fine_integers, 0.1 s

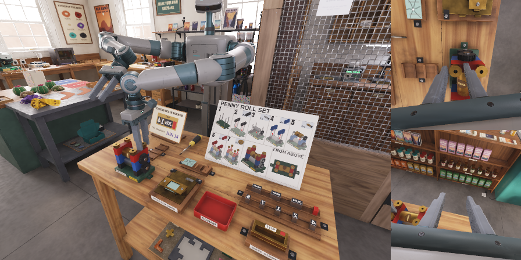R 754 -180 318, 81 7 -58, 10 -100 1, 48. L 741 41 142, 0 0 -100, 99 17 0, 36. Base. Camera 1173 557 538, -76 -46 -46, -51 86 -1
75425,-18032,31809,-27542,-1419,-14302,4829,74081,4076,14244,-20203,-24027,68,3602,0,0,0

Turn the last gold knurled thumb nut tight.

75423,-18031,31810,-27553,-1431,-14309,4829,74053,4093,14207,-20610,-23659,68,2,0,0,2
